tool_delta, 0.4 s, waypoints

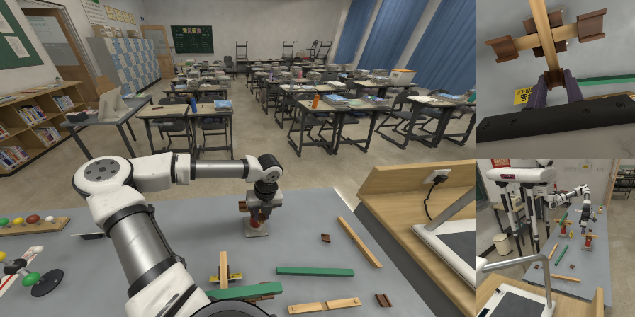R 84 507 340, 0 100 -1, 99 0 11, 29. Base. Camera 682, 0 59 81, 100 0 0

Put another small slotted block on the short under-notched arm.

R500500505500500501471
